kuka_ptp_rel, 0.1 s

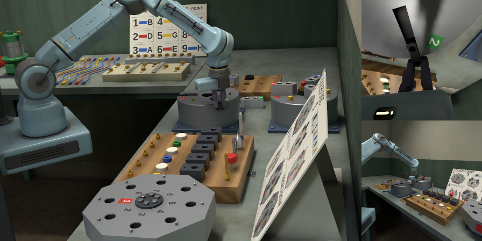R joints 0 55 -47 87 27 69 20, 576 -268 95, 1 1 -100, 99 -15 1, 14. Torso joints 514. Base. Camera -165 -1643 622, 37 86 -35, 90 -43 -9

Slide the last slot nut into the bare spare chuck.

PTP_REL {A1 -0.22, A2 -0.07, A3 -0.01, A4 0.17, A5 0.04, A6 -0.09, A7 0.13}
GRIP(0.0)
